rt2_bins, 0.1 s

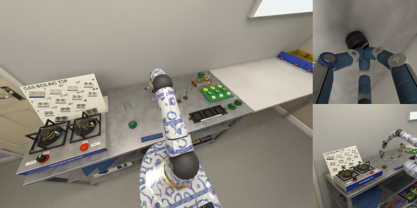R 759 -88 900, 44 -10 -89, 87 -21 45, 0, tips 0 -8 145, 6 3 146, -7 3 147. Base. Camera 13 127 1596, 61 -19 -77, -31 -95 0

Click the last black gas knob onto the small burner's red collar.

0 123 136 128 129 131 128 255 128 128 128 128 128 128 128 128 128 128 128 128
